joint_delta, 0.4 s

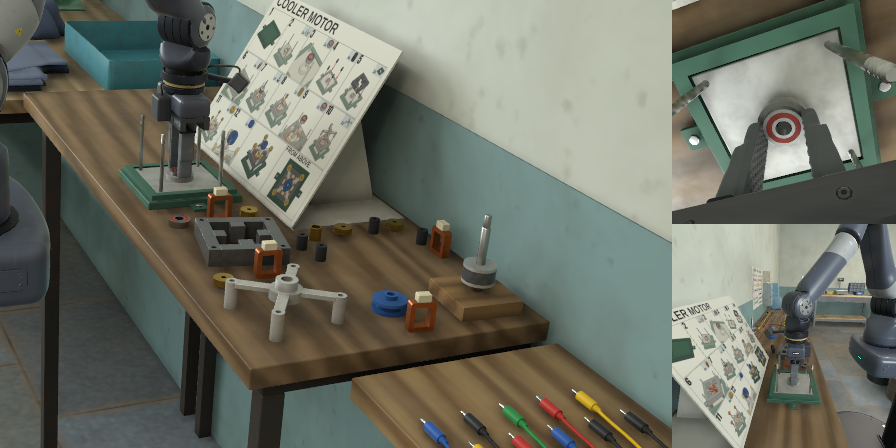R joints -33 46 90 0 43 33, 440 245 859, 0 0 -100, 1 -100 0, 31. Torso joints 518. Camera -128 -1303 1442, 45 81 -37, 89 -44 10

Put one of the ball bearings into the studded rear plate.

R499500499500501501515
